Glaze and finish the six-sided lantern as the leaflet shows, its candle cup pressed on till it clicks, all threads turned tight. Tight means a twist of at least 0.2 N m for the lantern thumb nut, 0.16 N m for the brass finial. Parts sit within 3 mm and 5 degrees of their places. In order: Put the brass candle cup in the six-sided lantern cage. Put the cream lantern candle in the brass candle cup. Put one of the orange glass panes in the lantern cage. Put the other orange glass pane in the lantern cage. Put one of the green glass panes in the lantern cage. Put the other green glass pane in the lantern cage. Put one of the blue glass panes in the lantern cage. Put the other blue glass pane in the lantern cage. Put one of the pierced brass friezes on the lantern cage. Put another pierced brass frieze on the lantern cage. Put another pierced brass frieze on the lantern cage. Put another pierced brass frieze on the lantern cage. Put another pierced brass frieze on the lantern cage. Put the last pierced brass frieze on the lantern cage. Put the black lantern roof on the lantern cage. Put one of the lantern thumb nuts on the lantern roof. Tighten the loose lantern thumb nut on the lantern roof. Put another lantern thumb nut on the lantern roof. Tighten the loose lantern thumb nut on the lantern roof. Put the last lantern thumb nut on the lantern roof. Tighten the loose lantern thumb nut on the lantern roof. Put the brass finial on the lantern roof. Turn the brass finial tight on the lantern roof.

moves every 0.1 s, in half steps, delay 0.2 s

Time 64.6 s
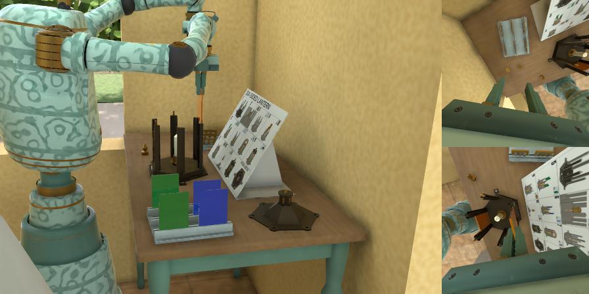C517 R487571634498599510598500522003e475534560 L475545719501600499460500408043e405498735

R498506504492500497500
R498506504494500498500
hold
hold
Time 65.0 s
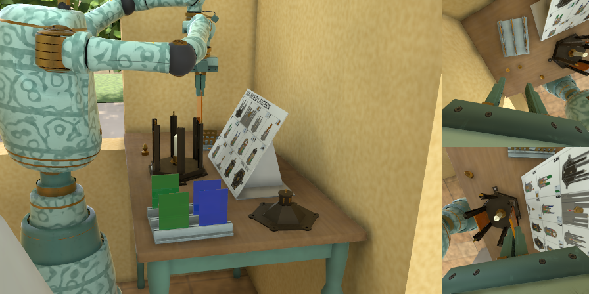C517 R486572635499600505598500522003e474533563 L475545720501600499460500408043e405498735

hold
R498510502496500498500
R496524506492500499500
R498546504
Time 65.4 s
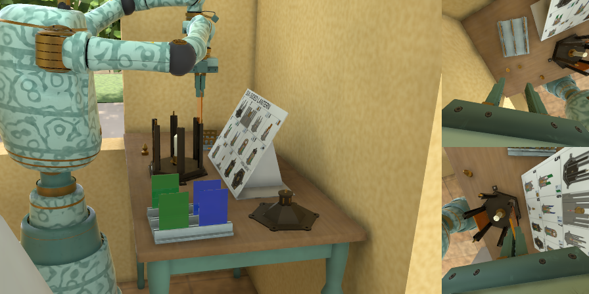C517 R486573635499600503598500522003e474533564 L475545719501600499460500408043e405498735

R498560502
R500576500e492562499
R500582500e488568499
R500586500e486566499
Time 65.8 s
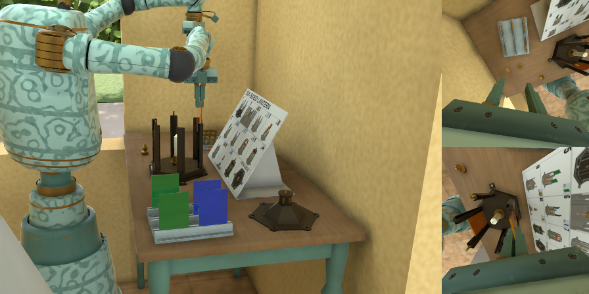C517 R486584636500600499598501522003e474538566 L475545719501600499460500408043e405498735

R500584500e484560499
R500572500
R500558500
R500538500
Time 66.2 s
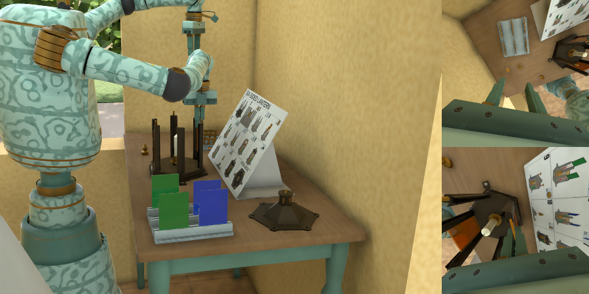C517 R486603636500600499598501522003e471552566 L475545719501600499460500408043e405498735

R500520500
R500506500
hold
hold
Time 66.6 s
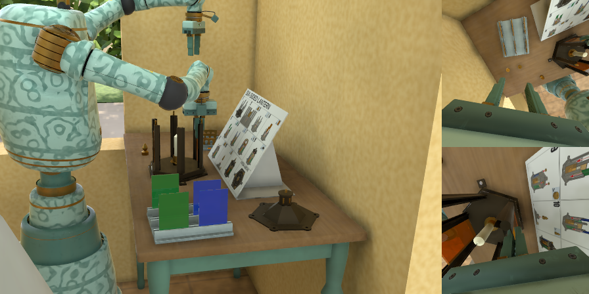C517 R486610636500600499598500522003e469557566 L475545719501600499460500408043e405498735

hold
R500500500500500500514
hold
hold
hold
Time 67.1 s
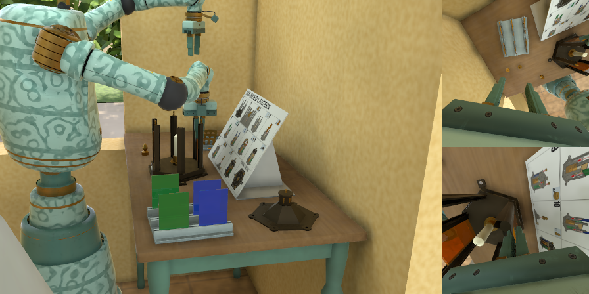C517 R486610636500600499598500522017e469558566 L475545719501600499460500408043e405498735

R498488498
R498468498
R500440500
R500414500
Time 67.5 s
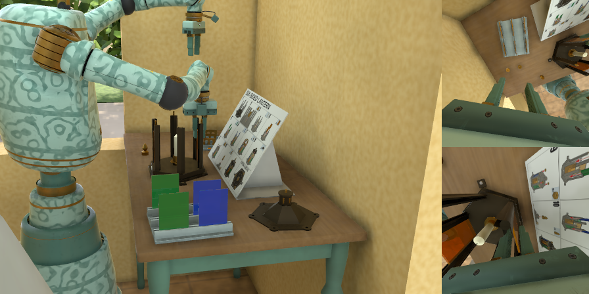C517 R486609636500600499598500522017e469557566 L475545719501600499460500408043e405498735

R498412498
R498432498
R500460498
R500484500
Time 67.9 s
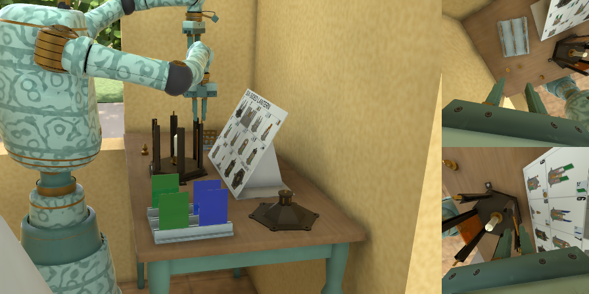C517 R486592636500600500598500522017e472547566 L475545719501600499460500408043e405498735

R500496500
hold
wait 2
Re506472496
Re510446493
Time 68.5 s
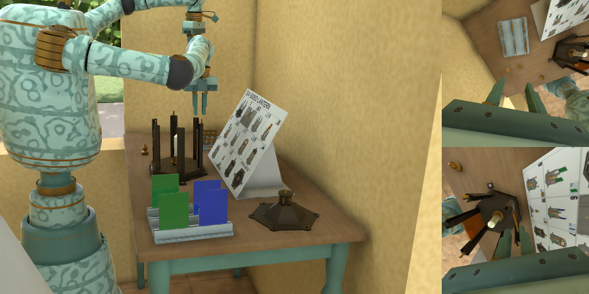C517 R486589636500600500598500522017e473543566 L475545719501600499460500408043e405498735

Re508438495
R498498498e504442498
R498498498500500500500e500454500
Re500476502
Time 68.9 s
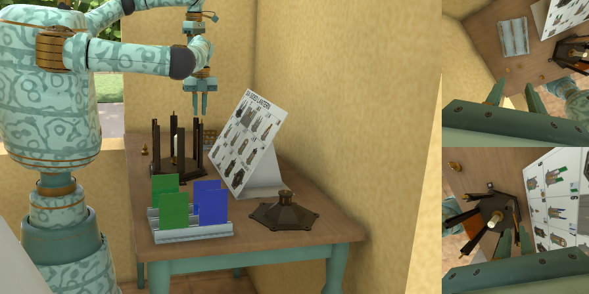C517 R486589636500600500598500522017e474534565 L475545719501600499460500408043e405498735

hold
hold
hold
R498496498500502500507
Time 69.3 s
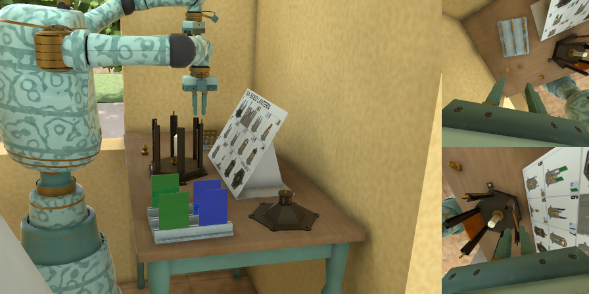C517 R486589636500600499598500522017e474529565 L475545719501600499460500408043e405498735

R497480492500508500500
R499466478500518500500
R496472438500530500500
R491488400500540500500
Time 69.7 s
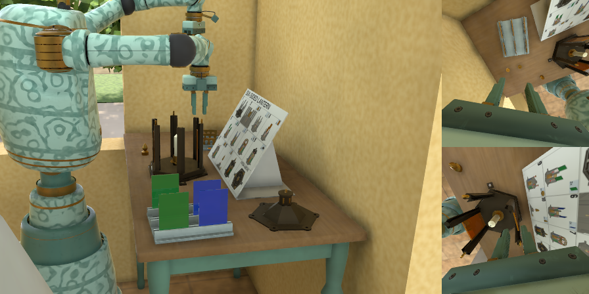C517 R486587635500600500598500520024e474527565 L475545719501600499460500408043e405498735

R492504376500542500500
R491514368500542500500
R489518368498542502500
R489518370498542502500
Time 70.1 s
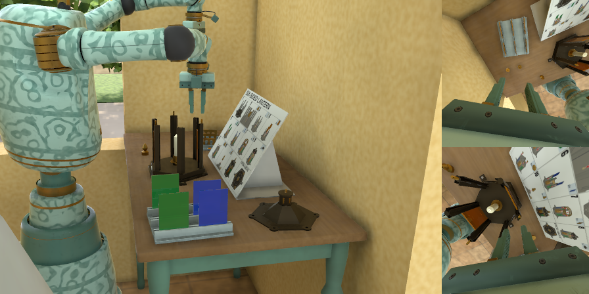C517 R485584617501600500600499494024e474522546 L475545719501600499460500408043e405498735

R489518368498542502500
R489520366500542500500
R489520366500542500500
R489520368498542502500
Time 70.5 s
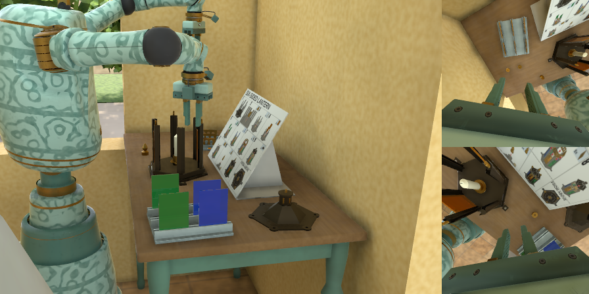C517 R483588590500600500593500464024e467523520 L475545719501600499460500408043e405498735

R489520368498542502500
R491520368498542500500
R491520368498542500500
R489520370498540500500
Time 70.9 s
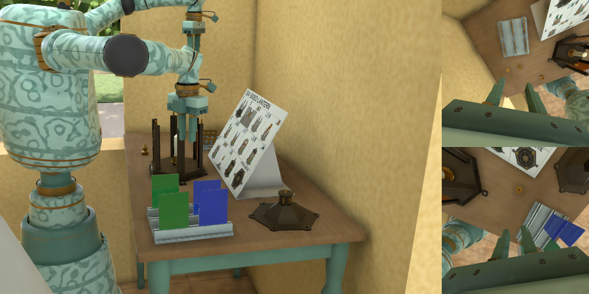C517 R480592562500600500578500437024e450526498 L475545719501600499460500408043e405498735

R491520368500540500500
R491520368500542500500
R491520372498542500500
R492522384498538500500
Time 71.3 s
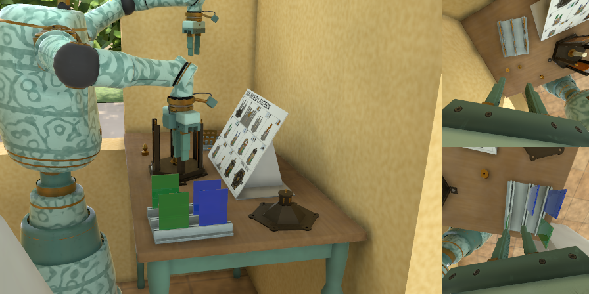C517 R478596535500600501556500417024e429530483 L475545719501600499460500408043e405498735

R494528416498530500500
R497530450498522500500
R499518480498512500500
hold
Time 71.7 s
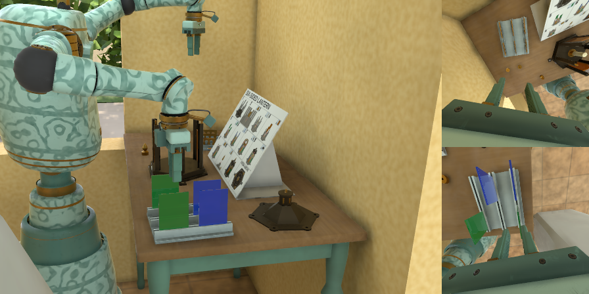C517 R476601512500600500531500405024e414531479 L475545719501600499460500408043e405498735

hold
hold
R498516504
R498532506
